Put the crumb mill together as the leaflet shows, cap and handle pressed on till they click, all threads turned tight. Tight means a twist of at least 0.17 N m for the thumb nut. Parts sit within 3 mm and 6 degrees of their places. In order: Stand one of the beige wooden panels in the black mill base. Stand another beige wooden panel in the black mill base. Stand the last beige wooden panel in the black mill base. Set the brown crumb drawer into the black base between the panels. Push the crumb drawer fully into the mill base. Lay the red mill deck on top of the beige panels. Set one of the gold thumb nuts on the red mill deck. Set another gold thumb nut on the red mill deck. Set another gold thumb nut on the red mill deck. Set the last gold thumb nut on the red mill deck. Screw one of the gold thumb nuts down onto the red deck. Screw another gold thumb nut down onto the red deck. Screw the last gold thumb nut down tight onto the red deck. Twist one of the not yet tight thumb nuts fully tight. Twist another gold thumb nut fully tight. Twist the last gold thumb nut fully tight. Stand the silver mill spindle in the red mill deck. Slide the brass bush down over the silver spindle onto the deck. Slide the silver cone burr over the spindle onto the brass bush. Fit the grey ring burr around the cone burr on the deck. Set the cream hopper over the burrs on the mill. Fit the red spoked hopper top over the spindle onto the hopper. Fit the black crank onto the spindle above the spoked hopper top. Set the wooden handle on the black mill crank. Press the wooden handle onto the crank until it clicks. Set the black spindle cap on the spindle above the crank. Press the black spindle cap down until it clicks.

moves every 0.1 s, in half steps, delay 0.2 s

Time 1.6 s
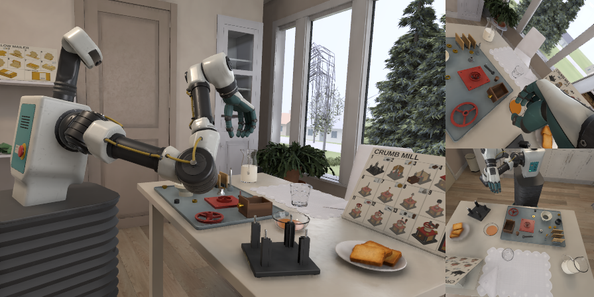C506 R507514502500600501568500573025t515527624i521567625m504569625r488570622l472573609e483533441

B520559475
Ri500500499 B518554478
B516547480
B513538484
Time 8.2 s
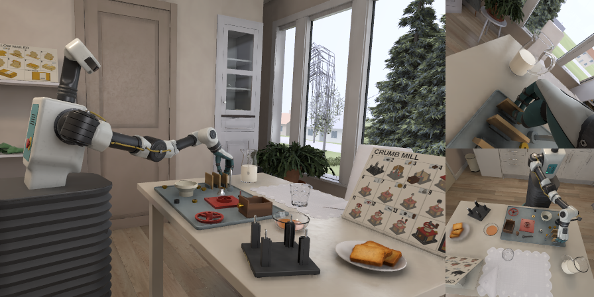C506 R497575640500600500583500556005t515536625i521558625m504554626r487552622l472556609e422537568

Rt500500499m500500499
Rt501510497i500498499m500496499r500498499l501497500
Rt501517495i500496497m500494498r500497499
R497484498t502522493i499493497m500493498
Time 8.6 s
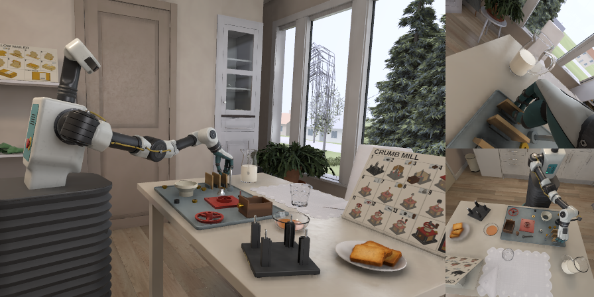C506 R497575640500600500583500556005t515534625i521555626m504554625r487552622l472553609e422537568

R497462498t502519494i499492497
R496444499m501493497r501496498
R496440499m501492496r501495498
R497454498i500490496
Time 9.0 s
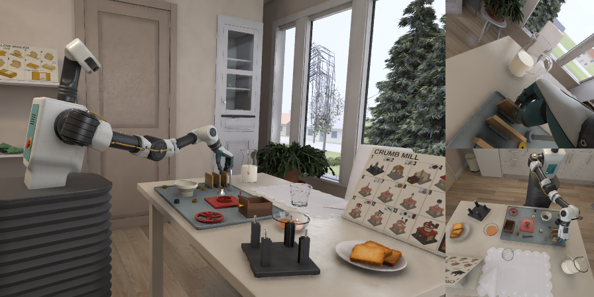C506 R497571640500600500583500556001t515538624i521556625m503553626r487551622l473551609e423536568

hold
hold
Rt499517493r500499500
hold
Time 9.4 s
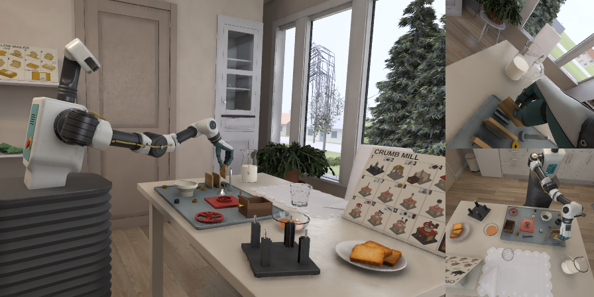C506 R497564639500600500583500556001t517538625i521557625m503552626r487549621l473550609e423533569

R496480499
R497456498
R500430490
R503420475
